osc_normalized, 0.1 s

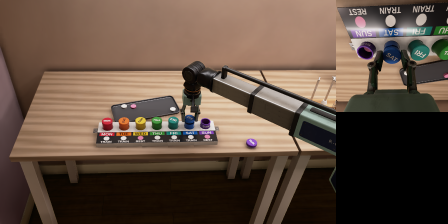R 587 -496 920, 0 0 -100, 100 2 0, 43. Base. Camera 753 573 1842, -5 -77 -64, -100 4 3

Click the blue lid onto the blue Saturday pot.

[0.001, -0.001, -0.032, 0.000, 0.000, 0.000, 0.29, 0.000, 0.000, 0.000]
